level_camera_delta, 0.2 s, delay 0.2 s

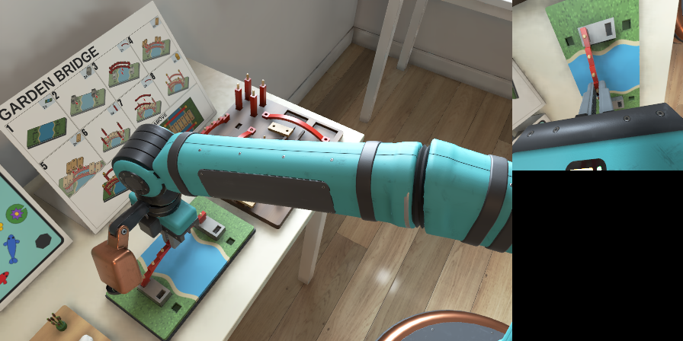R -159 709 399, -2 100 -1, 82 1 -58, 7. Camera 786, -1 79 62, 100 1 0

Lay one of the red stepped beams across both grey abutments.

R500505500500500500493
